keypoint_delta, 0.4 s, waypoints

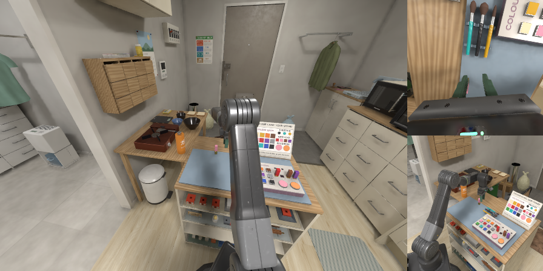R 145 518 732, 1 100 0, 5 0 -100, 34. Base. Camera 639, 0 52 85, 100 0 0

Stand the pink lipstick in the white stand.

R444512536497499501500499502 B500500500
